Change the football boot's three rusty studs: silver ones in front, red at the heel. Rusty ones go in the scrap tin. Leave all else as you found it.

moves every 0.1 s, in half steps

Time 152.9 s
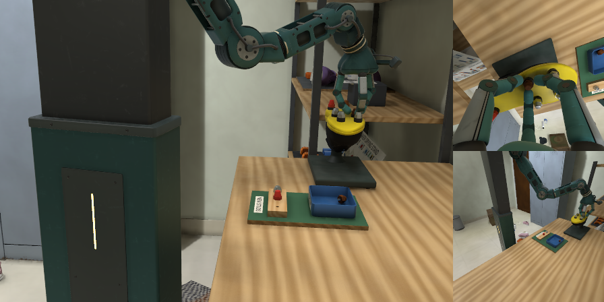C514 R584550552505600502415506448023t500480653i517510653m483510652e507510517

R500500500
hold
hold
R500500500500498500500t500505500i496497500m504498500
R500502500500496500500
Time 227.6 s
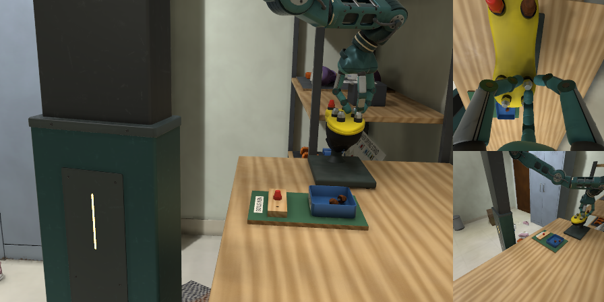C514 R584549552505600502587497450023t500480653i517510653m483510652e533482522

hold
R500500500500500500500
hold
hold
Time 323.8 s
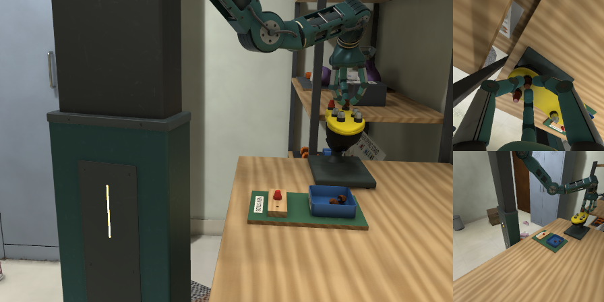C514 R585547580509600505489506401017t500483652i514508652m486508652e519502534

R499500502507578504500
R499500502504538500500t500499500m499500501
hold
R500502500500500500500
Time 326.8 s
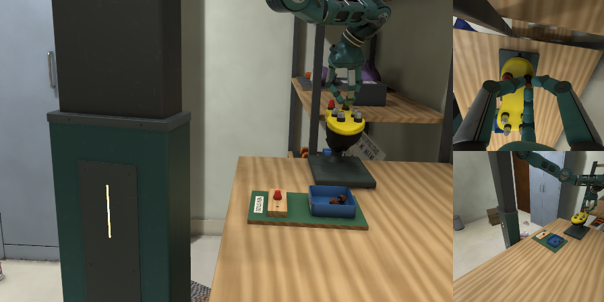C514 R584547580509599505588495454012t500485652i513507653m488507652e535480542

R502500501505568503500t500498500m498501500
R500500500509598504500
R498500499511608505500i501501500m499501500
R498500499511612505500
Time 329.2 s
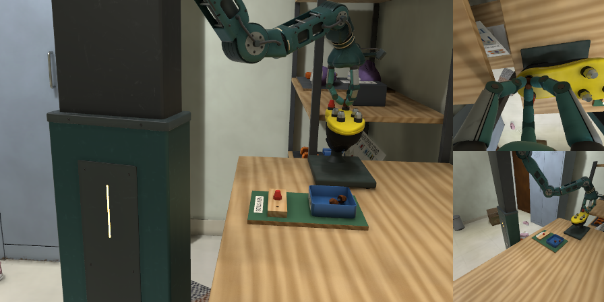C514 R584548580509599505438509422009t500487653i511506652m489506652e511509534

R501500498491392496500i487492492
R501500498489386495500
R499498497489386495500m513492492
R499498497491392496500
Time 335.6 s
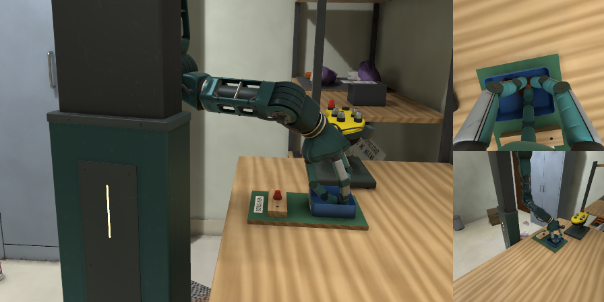C514 R560585486533594492429519432008t500488653i511506652m489507653e470525509

Ri489491493m513491492
Rt500511495i490491494m511492493
R500498500t500505498i495496497m505496497
R500498500500498500500t500499500i500500499m499500500
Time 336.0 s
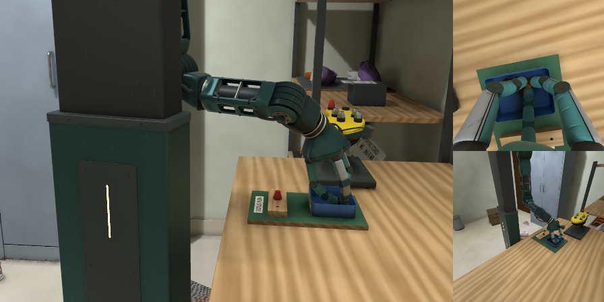C514 R560585486533594492429519432009t500488653i511506652m488507653e471525509

R500498500500496500500i501500500
R500498500t500498500i501501500m499501500
R498482499500498504500t500498500i502501500m498501500
R496458500502500510500t500496500i503502500m497502500
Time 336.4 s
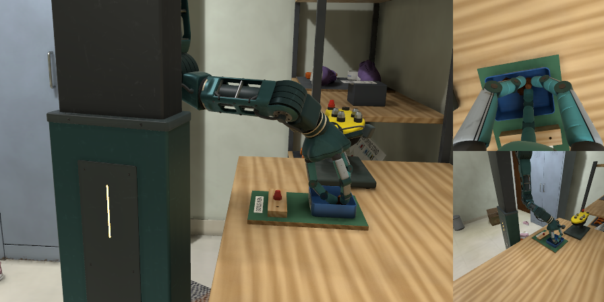C514 R560584486532594493431519430013t500485653i513507652m487508653e471525508

R475452505501498516500t500494500i505503500m496503500
R445464515502494523500t500496499i504502500
R422484521503490526500
R412494523503486526500
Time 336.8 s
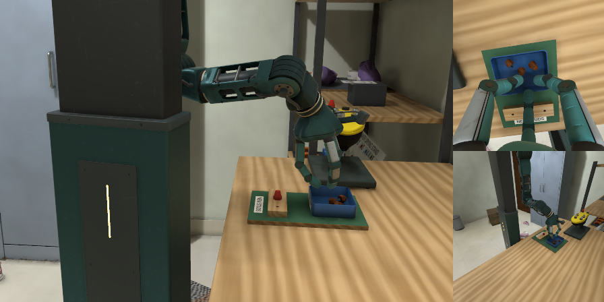C514 R550577488519598495431510428023t500480652i517510652m483510653e469525510

R408502523504484524500m500500499
R410504522504484522500
R426504519505486521500
R445504515504490515500
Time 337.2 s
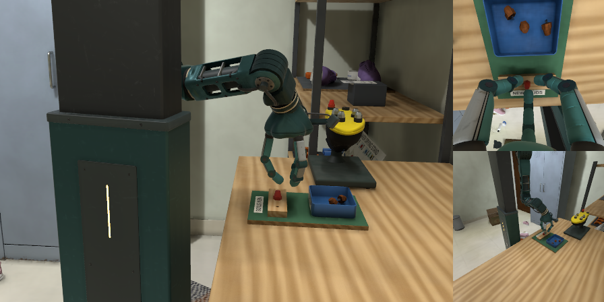C514 R532577493504600499439502421023t500480652i517510652m483510652e462525513

R470502507502494510500
hold
hold
R502500501
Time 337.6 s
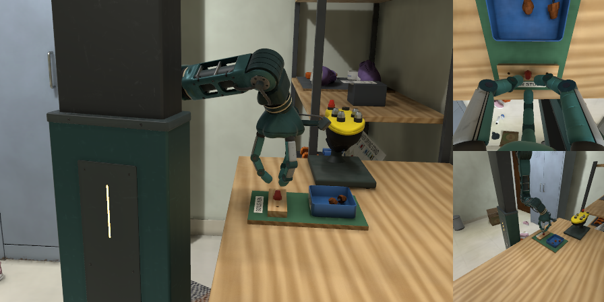C514 R528577494500600500441500419023t500480652i517510652m483510652e461525514

hold
Rt500494502i505503502m495503502
Rt500477506i520512506m480512506
Rt500456505i540523505m460523505
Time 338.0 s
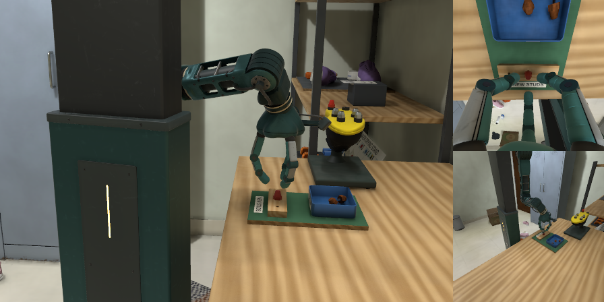C514 R528577494500600500441500419048t500467656i528516656m472516656e461525514

Rt500446499i548528499m452528499
Rt500458495i538522495m462522495
Rt500476494i522513494
hold
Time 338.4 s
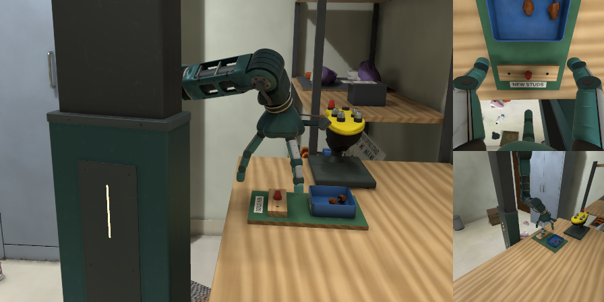C514 R528577494500600500441500419148t500417653i571541654m429541654e461525514

hold
Rt500499500
hold
hold
Rt500508500i496498499m503498499
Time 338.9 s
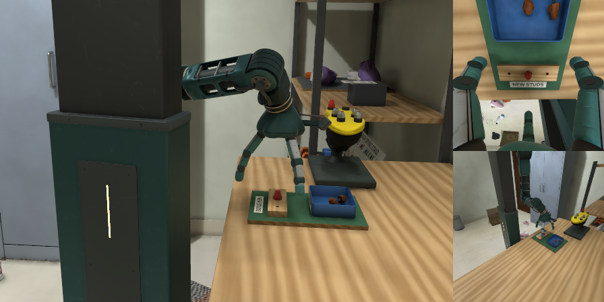C514 R528577494500600500441500419148t500416653i573542653m428542653e461525514

Rt500513500i491495500m508495500
Ri490494500m509495500
Rt500509500i490494500m509495500
Rt500506500i491495500m509495500
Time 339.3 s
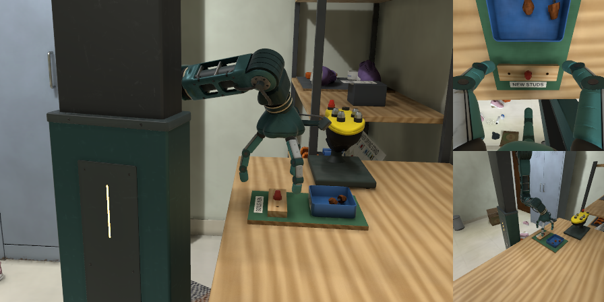C514 R528577494500600500441500419124t500430653i561535653m439535653e461525514

Rt500505500i491495500m509495500
Rt500504500i490494500m509495500
Rt500506500i490495500m509495500
Rt500507500i490494500m509495500
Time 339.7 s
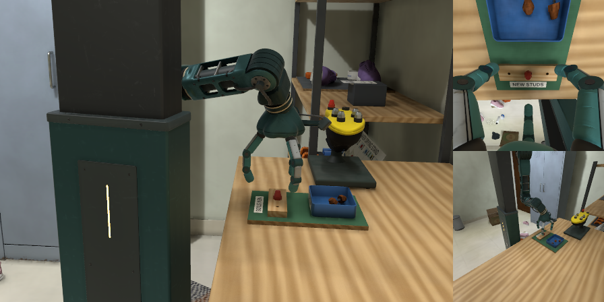C514 R528577494500600500441500419103t500437653i550529653m449529653e461525514

Rt500508500i490494500m509495500
Rt500508500i490494500m509495500
Rt500508500i490494495m510494498
Rt500508500i490494490m510494493
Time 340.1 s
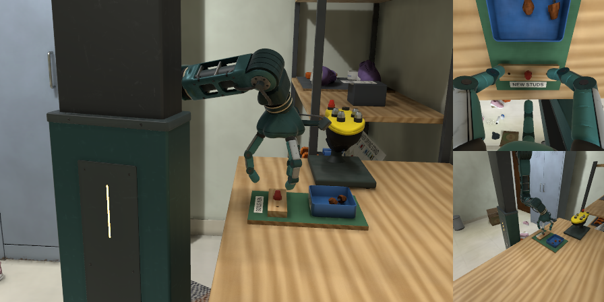C514 R528577494500600500441500419078t500447653i537521650m460523652e461525514

Rt500508500i490494486m511494489
Rt500511496i490494488m510494486
Rt500512491i491495493m510494490
Rt500512488i491495497m509495494
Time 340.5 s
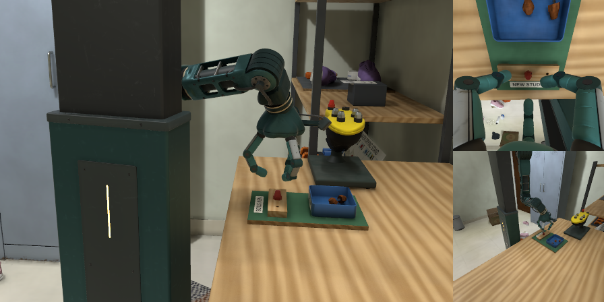C514 R528577494500600500441500419050t500460647i525515637m473515638e461525514

Rt500512488i495497499m509495498
Rt500510492i495497500m505497499
Rt500508496i496497500m505497500
Rt500506499
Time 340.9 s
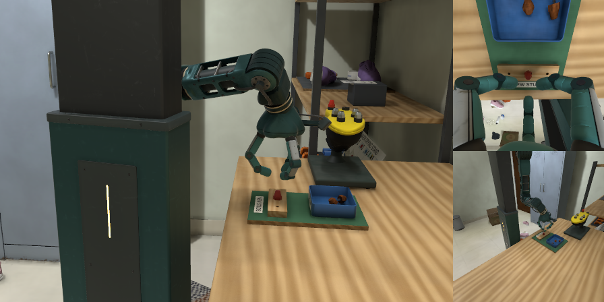C514 R528577494500600500441500419031t500472637i519511637m481511637e461525514

Rt500505500
Rt500505500
Rt500503499i499499499m502499499
Rt500504497i496498497m504498497
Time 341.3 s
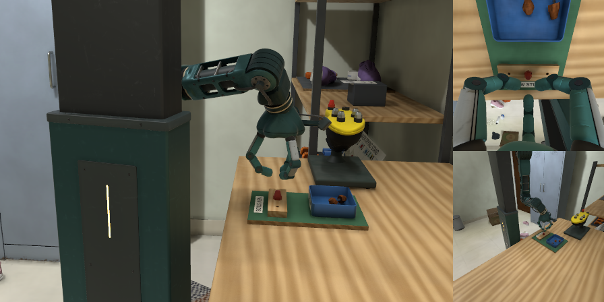C514 R528577494500600500441500419025t500478637i517510636m483510637e461525514

Rt500503500i499500500m501500500
Rt500502499i497499499m503499499
Rt500500501i502501501m498501501
hold
R500504500t500500501i502501501
R500508500
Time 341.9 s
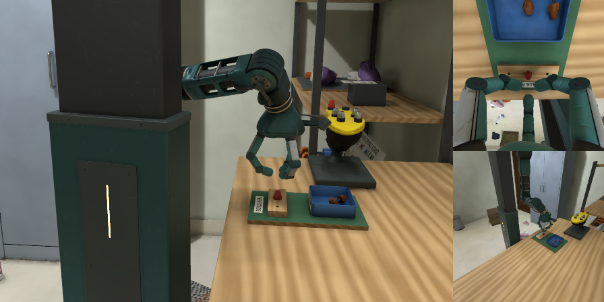C514 R528578494500600500441500419023t500480636i517510636m483510636e461525514

R500512500
R500514500
R498520499
R498526499
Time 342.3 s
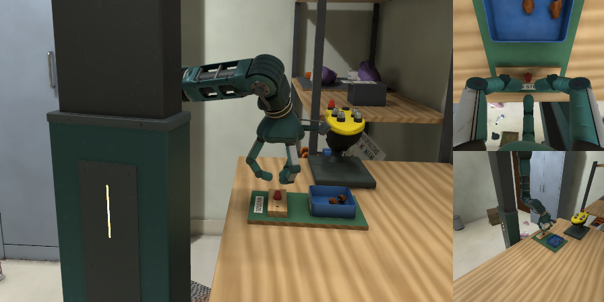C514 R528581494500600500441500419023t500480637i517510636m483510636e461525514

R500530500
R500528500
R500524500
R500522500
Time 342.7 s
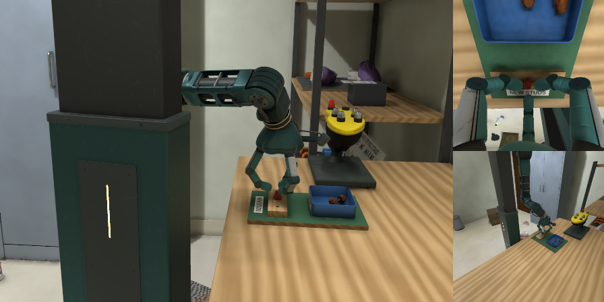C514 R528586494500600500441500419023t500480637i517510636m482510636e461525514

R500520500
R500514500
hold
R502502501
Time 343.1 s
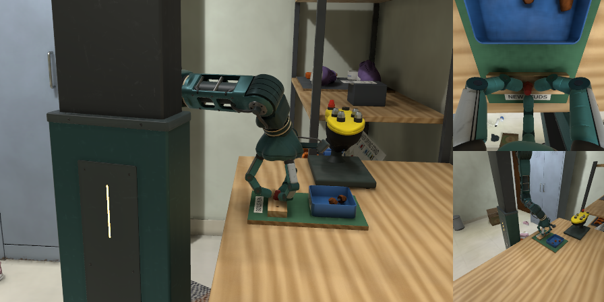C514 R528589494500600500441500419023t500480637i517510636m482510636e461525514

hold
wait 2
Rt500505500i496498500m504498500
hold
Rt500505500i496498500m504498500
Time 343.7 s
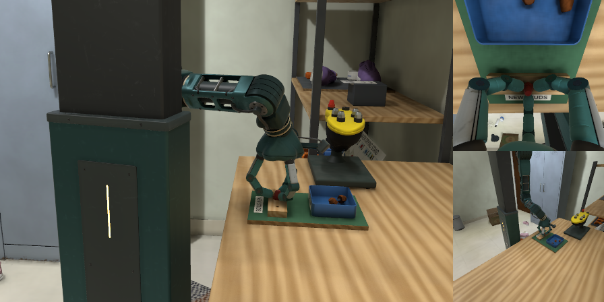C514 R528589494500600500441500419018t500484637i515509636m485509636e461525514

Rt500504500i496498500m504498500
Rt500504500i496498500m504498500
Rt500500499i499500500m501500500
Rt500502498i497498497m503498497
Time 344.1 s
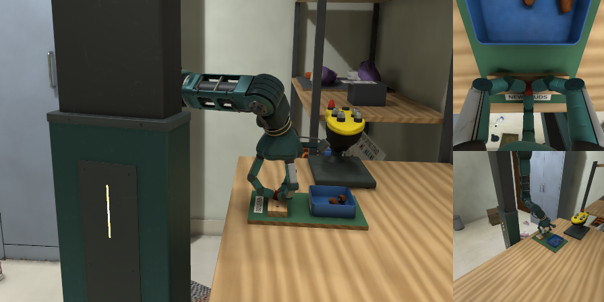C514 R528589494500600500441500419014t500486637i513508637m486508637e461525514

Rt500503497i495497496m505497496
R500494500
R498476499
R501456503501498498500i494497496m506497496
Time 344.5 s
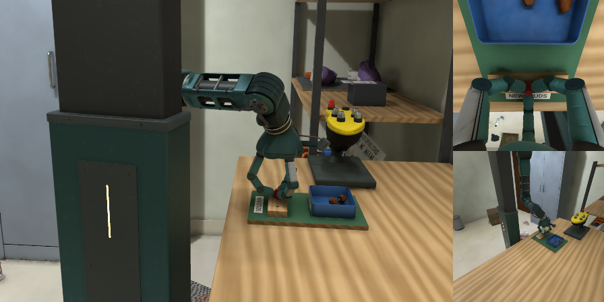C514 R528587494500600500441500419013t500486636i513507637m486508637e461525514

R504440506502496496500
R510428516502494492500
R520416530500488487500
R528410543498484481500
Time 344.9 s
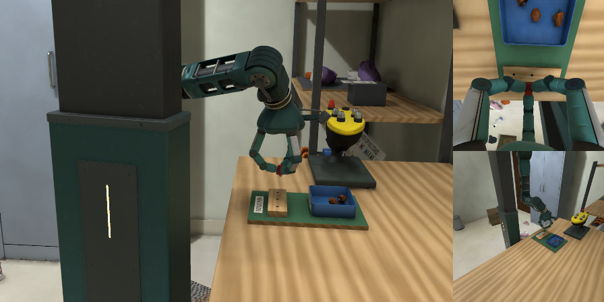C514 R530573497506600501445504417013t500486636i513507637m486508637e460524514

R532406547500482478500t500504497i493496495m507496495
R531406549500480478500t500505497m508496495
R531406549498480477500i492495494m508495494
R535410551497480479500
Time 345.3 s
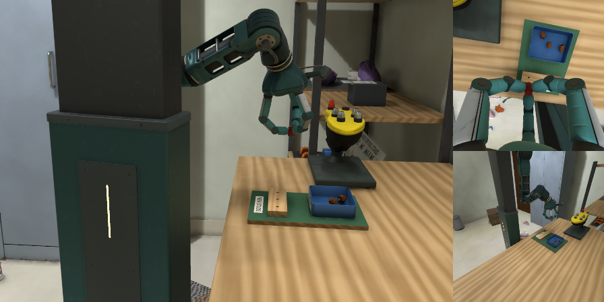C514 R537554508522598501458510410013t500486636i513507637m486508637e461525513

R539418556496478480500
R544434565496474485500
R547456571495470493500
R550476574494468499500
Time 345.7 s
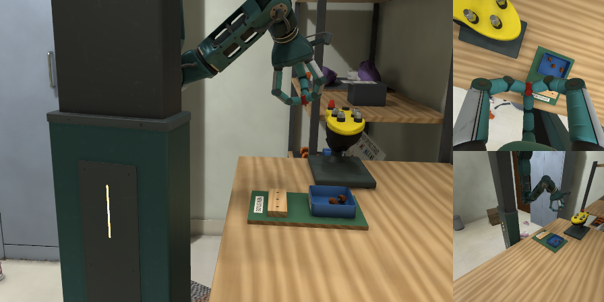C514 R546540520531595502476510404013t500486636i513507637m486508636e470525510

R553490578492468503500
R553498578494468504500
R551502577494468504500
R549502576496466504500
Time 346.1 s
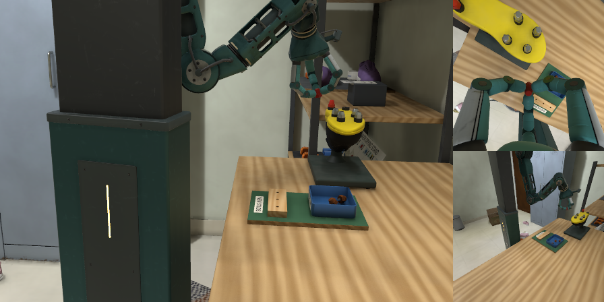C514 R557539536528596504498504400013t500486636i513507637m486508636e486522512

R549502576495466506500
R551502577495466506500
R550502574496466504500
R550500574496468503500
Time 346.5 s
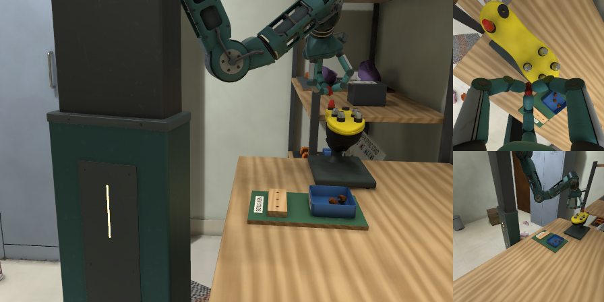C514 R567539552523597506522500402013t500486636i513507637m486508636e502517519

R551500577496468503500
R551500577496466503500
R551502577496466504500
R548504573495468506500
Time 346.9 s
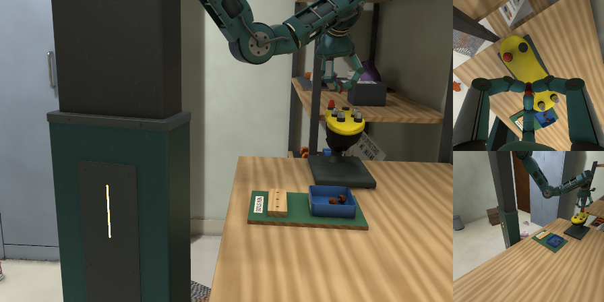C514 R577540568519598507544498410013t500486636i513507637m486508636e516507528

R544512565495472511500
R537520555494474513500
R526526538491482518500
R512532521489492521500
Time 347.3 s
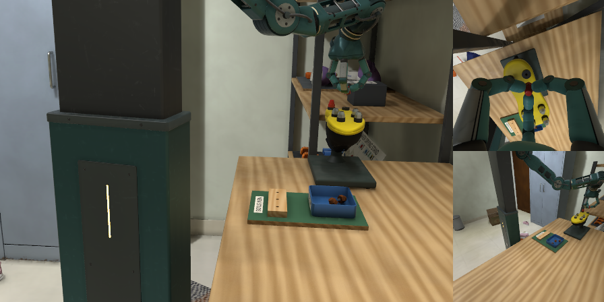C514 R585543579508600505560499420013t500486636i513507637m486508636e530490537

R502526505491498518500
R496514498
hold
R496502498
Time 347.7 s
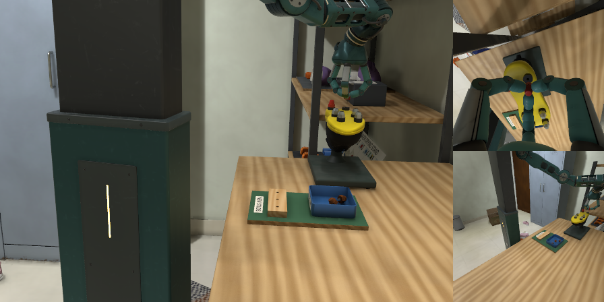C514 R585546580500600501561500420013t500486636i513507637m486508636e535482540

hold
hold
hold
R499512502499504502500
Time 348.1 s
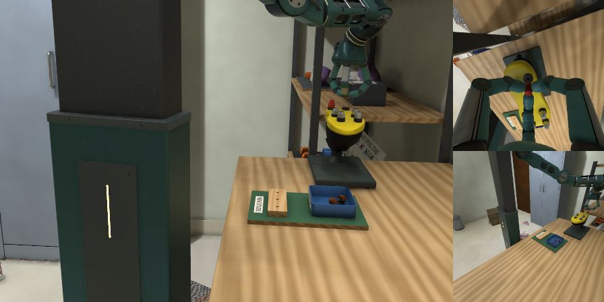C514 R585547580500600501560500420013t500486636i513507637m486508636e534482540

R499520502497506501500
R499522502i491495493m509495494
R501516503500502500500
R502512501
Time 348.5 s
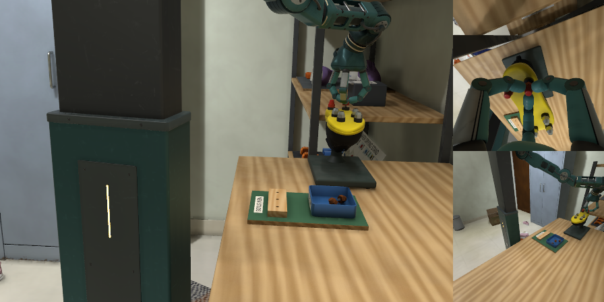C514 R584551580500600500558500419013t500486636i513507636m486508637e535480541

R502510501500504500500m509495493
R500508500500520500500
R500504500500540500500
R500504500500560500500
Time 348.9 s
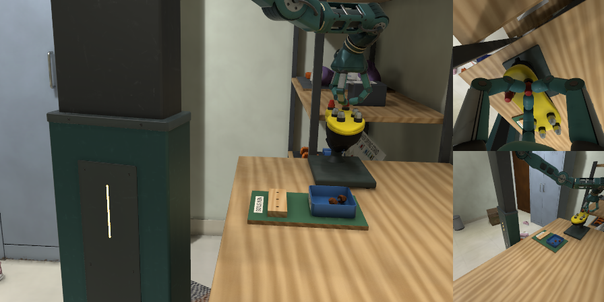C514 R585551580500600500542500409013t500485636i513507636m486508636e533484539

R500504500500572500500
R500504500500578500500
R499504502500574500500
R499504502500550500500
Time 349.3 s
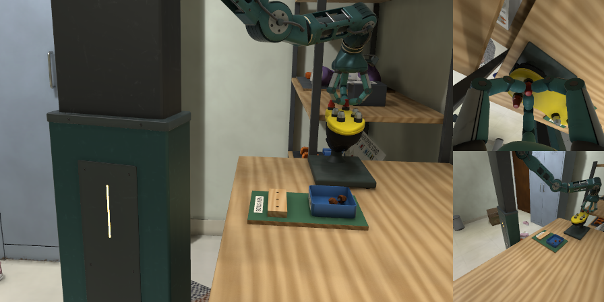C514 R585551580499600500493500400013t500486636i513507636m486508636e524497536

hold
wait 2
Rt500503499i495497497m505497497
R499502502498498499500t500500501i499500500m501500500
Rt500499500i501500500m499500500
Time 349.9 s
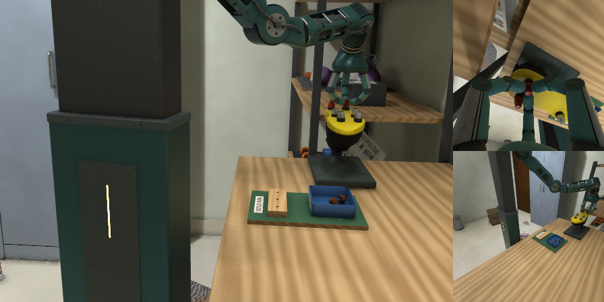C514 R585551580500600500489500401013t500485637i513507636m486508636e523498536

R499498502500496500500t500498500i502501500m498501500
R498478499500500500500t500497500i503502500m497502500
R500456496500504500500t500496500i503502500m497502500
R500444496t500496500i503502500
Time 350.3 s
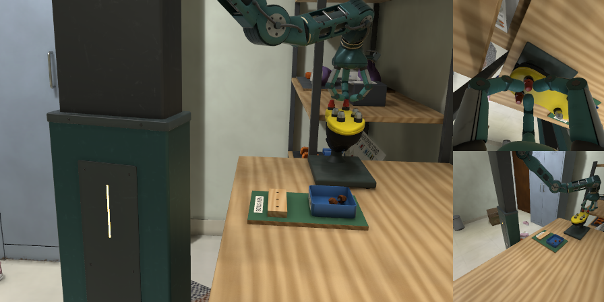C514 R585547580500600500489500401019t500483637i515509637m484509636e523498536

R501448498
R500466500
hold
hold
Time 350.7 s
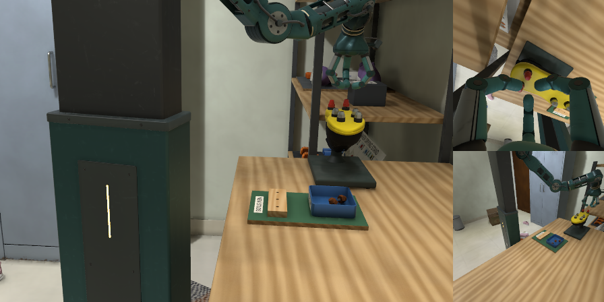C514 R585540580500600500488500401023t500480637i517510637m483510636e524497536

hold
hold
hold
Rt500493506i507504506m493504506
Rt500477514i523514516m476514516
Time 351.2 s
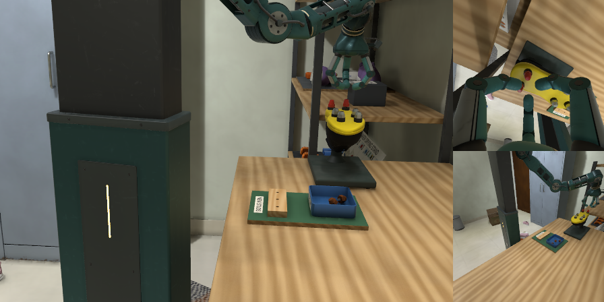C514 R585540580500600500488500401030t500476640i520512640m480512640e524497536

Rt500452517i540523517m460523517
Rt500448510i547527510m453527510
Rt500461502i536521501m464521501
Rt500479497
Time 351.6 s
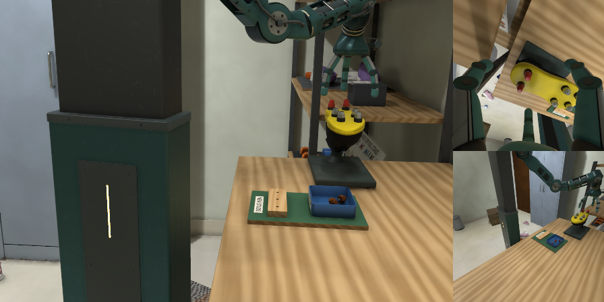C514 R585540580500600500488500401142t500422654i569540654m431540654e524497536

Rm493504498
Rt500496499
hold
R500500500500498500500t500507501i497498500m503498500
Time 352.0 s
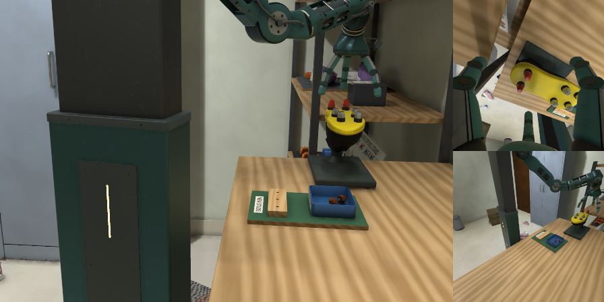C514 R585540580500600500488500401148t500416652i573542653m427542653e524497536

R500500500501488498500t500515501i492496500m508496500
R500500500501476498500i490494500m510494500
R500500500499470497500t500509500i491495500m510494500
R500500500499470497500t500504499i491495499m509495499
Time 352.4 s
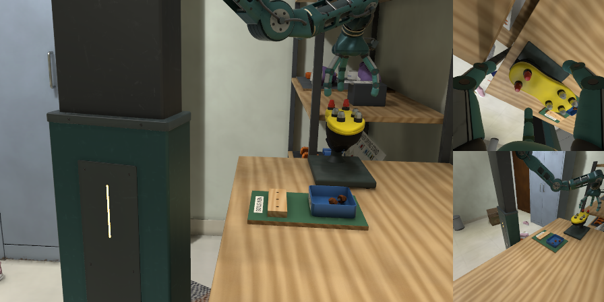C514 R585540580502600500505500400124t500431653i562536653m439535653e525496536

R499500502501470498500t500503500i491495500m509495500
R499502502501470498500t500504500i491495500m510494500
R498502499499470497500t500506500i490494500m511494500
R500500500500470496500t500508500i490494500m510494500
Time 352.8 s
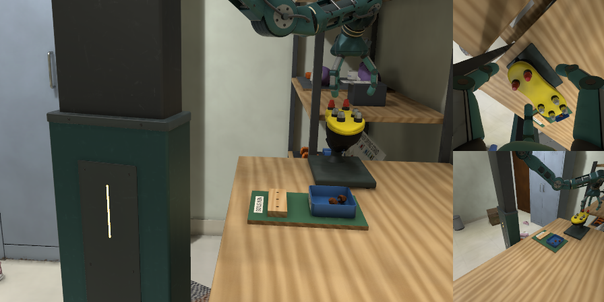C514 R585541580503600500526499403103t500436653i551529653m451528653e527494537

R500500500499470497500t500508500i490494500m510494500
R500500500501470498500t500508500i490494500m510494500
R498500499501470498500t500508500i490494500m510494500
R498502499499470497500t500508500i490494500m510494500
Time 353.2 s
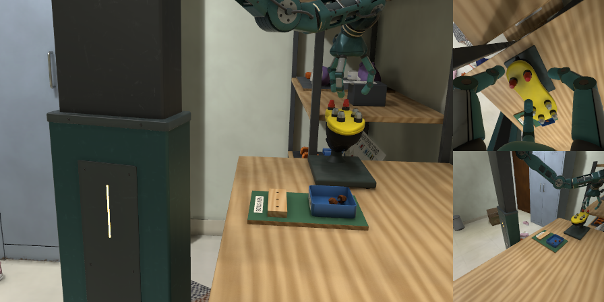C514 R584541580505600502546499411078t500446653i539523653m462522653e529491538

R498502499499470497500t500508500i489494500m510494500
R499502502499470497500t500511500i489494500m511494500
R500500500499470497500t500512500i489494500m511494500
R500500500499470497500t500512500i489494500m511494500
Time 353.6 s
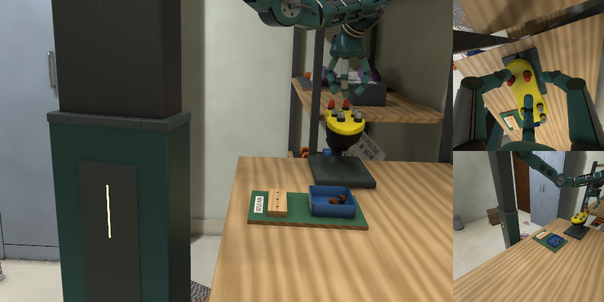C514 R584541580507600502564497423051t500459653i527515653m474515653e531488539

R500500500501470498500t500513500i489494500m511494500
R500502500501470498500t500513500i490494500m505497500
R498502499499470497500t500513500i495497500m505497500
R500500500500470496500t500513500i496498500m503498500
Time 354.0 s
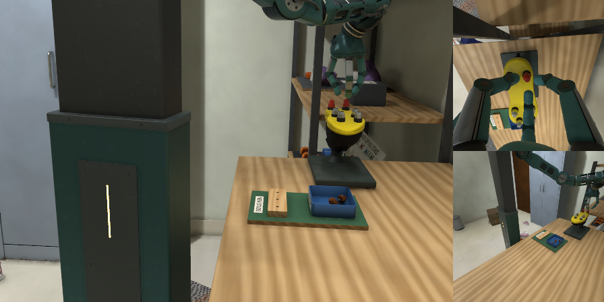C514 R584542580508600504579496439027t500475653i517510653m482510653e533484540

R499500502499470497500t500503499i494497498m507496498
R500502500499472497500t500502500i499499500m502499500
R500514500499476497500t500503499i498499499m502499499
R498526499498484499500t500504500i502501500m498501500
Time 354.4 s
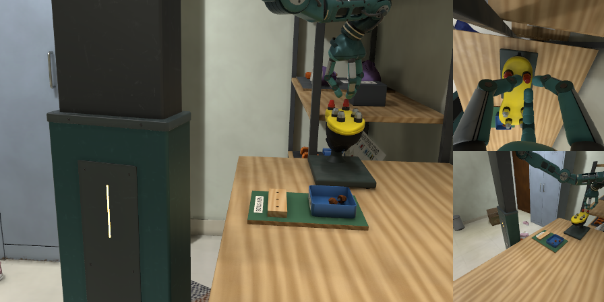C514 R584544580509599505589494455018t500480652i514508652m486508652e535481542

R500526500500492500500m499501500
R500522500
hold
hold
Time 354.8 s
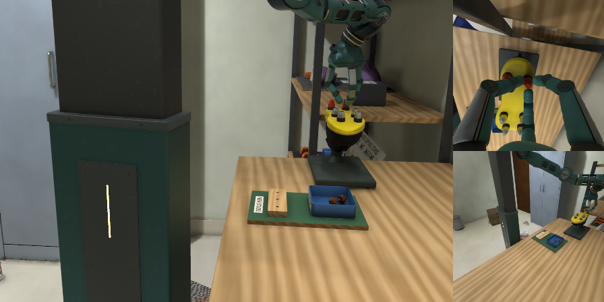C514 R584547580509599506590494456019t500482652i516509652m485509652e536478542

hold
hold
R498502499t500503500i498499500m502499500
R500502500500502500500t500505500i496498500m504498500
R500502500500504500500t500505500
